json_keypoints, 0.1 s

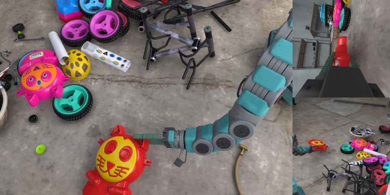R 624 595 103, 95 21 -23, -21 -10 -97, 41. Camera 442 892 963, 22 -47 -85, -94 -34 -5
{"arm": {"points": [510.2, 569.7, 130.4, 630.7, 598.3, 132.8, 617.8, 592.3, 73.5]}}

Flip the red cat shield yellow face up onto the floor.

{"arm": {"points": [508.8, 568.1, 98.5, 628.1, 596.4, 96.5, 616.4, 596.6, 46.9]}}
